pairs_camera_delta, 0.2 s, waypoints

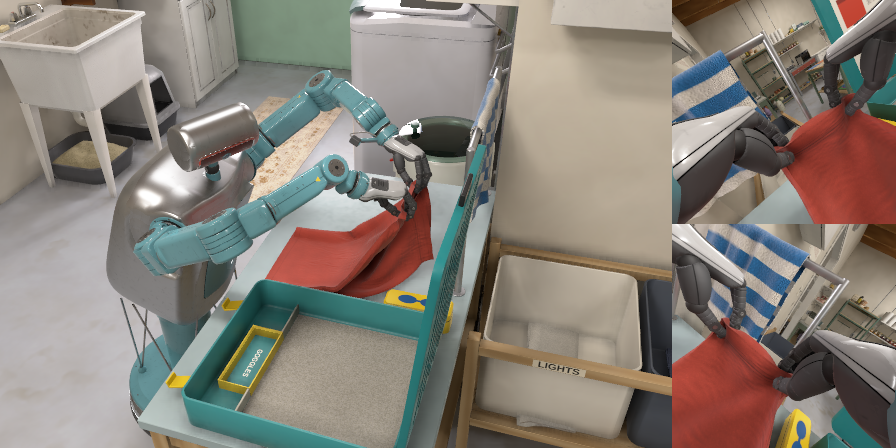R 156 -24 1549, 37 64 67, 93 -21 -31, 0, tips 15 44 123, 21 56 126, 4 56 125. L 197 -92 1642, 18 95 24, -81 1 58, 0, tips 15 -46 122, 20 -56 125, 4 -56 124. Base. Camera 1893, -4 -82 -57

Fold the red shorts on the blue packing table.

R: position x=-5 y=-21 z=-13 rotation rx=-0.9 ry=+1.4 rz=-1.9 thumb thumb_x=+2 thumb_y=+11 thumb_z=-4 index index_x=-1 index_y=-11 index_z=-5 middle middle_x=+0 middle_y=-6 middle_z=-3 | L: position x=-5 y=-21 z=-13 rotation rx=-0.9 ry=+1.4 rz=-1.9 thumb thumb_x=+1 thumb_y=-8 thumb_z=-4 index index_x=-1 index_y=+11 index_z=-4 middle middle_x=+1 middle_y=+2 middle_z=-1 | base forward=+0 left=+0 turn_left=+0.0
